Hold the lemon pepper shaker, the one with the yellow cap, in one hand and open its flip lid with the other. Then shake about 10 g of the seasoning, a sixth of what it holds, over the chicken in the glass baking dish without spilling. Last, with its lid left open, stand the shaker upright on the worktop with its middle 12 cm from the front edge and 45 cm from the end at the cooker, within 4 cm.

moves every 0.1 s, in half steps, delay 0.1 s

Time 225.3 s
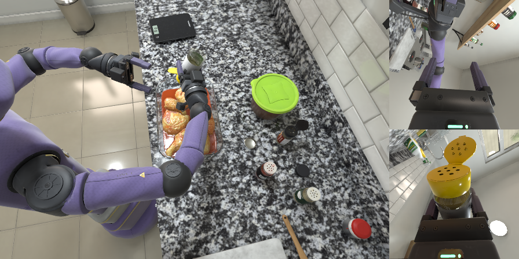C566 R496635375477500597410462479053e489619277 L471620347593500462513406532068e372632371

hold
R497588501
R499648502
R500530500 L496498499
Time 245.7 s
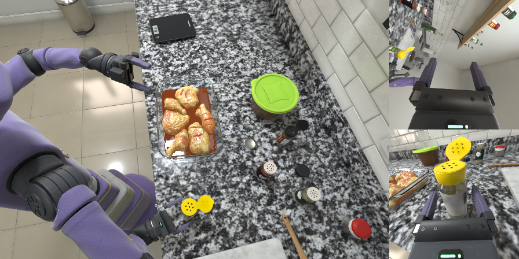C566 R494682264587501550550500413068e471630229 L471620347593500462513406532068e372632371

R450468472
R464476481
R480484491
hold
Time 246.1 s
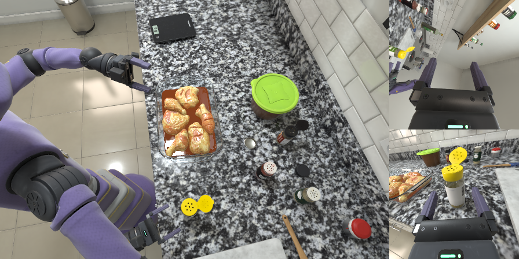C566 R487677260587500550550500413068e471628228 L471620347593500462513406532068e372632371

R496498499
hold
hold
hold
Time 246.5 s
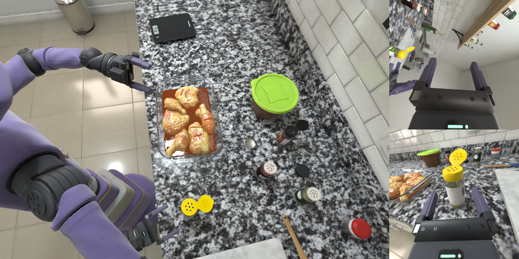C566 R487677260587500550550500413068e471628228 L471620347593500462513406532068e372632371

hold
hold
hold
hold
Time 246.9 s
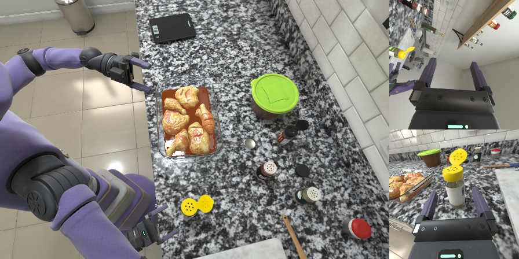C566 R487677260587500550550500413068e471628228 L471620347593500462513406532068e372632371

hold
hold
hold
hold
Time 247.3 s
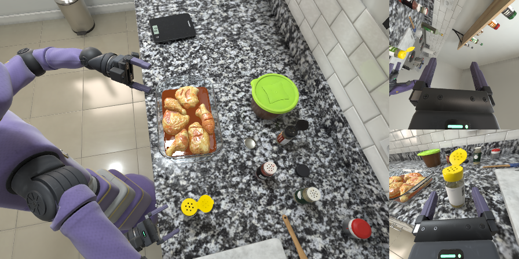C566 R487677260587500550550500413068e471628228 L471620347593500462513406532068e372632371

hold
hold
hold
hold
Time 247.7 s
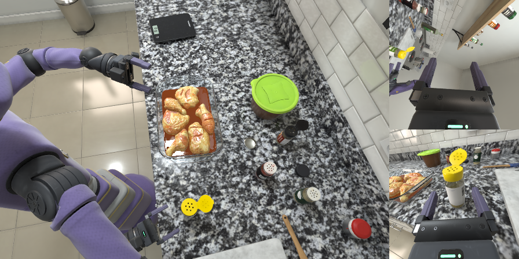C566 R487677260587500550550500413068e471628228 L471620347593500462513406532068e372632371

done
